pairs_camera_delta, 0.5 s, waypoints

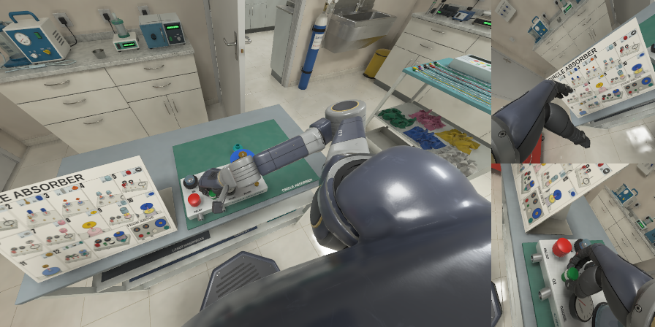R -120 111 601, -4 57 82, -92 -35 20, 18, tips 13 30 124, 24 63 125, 5 63 125, -10 43 56, -22 42 51. L -465 197 252, 0 59 81, 50 70 -51, 96, tips 15 12 123, 21 -106 124, 4 -106 125, -13 -107 122, -28 -104 102. Base. Head -30 54. Camera 629, 0 -59 -81

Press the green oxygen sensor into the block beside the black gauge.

R: position x=+1 y=+1 z=+3 rotation rx=-0.4 ry=+0.6 rz=-0.3 grip=-15 thumb thumb_x=+6 thumb_y=+36 thumb_z=-17 index index_x=-3 index_y=-19 index_z=-7 middle middle_x=+0 middle_y=-18 middle_z=-8 ring ring_x=+0 ring_y=+0 ring_z=+0 little little_x=+1 little_y=-1 little_z=+1 | L: position x=-2 y=-1 z=+1 rotation rx=-0.1 ry=+0.0 rz=+0.0 | base forward=+0 left=+0 turn_left=+0.0
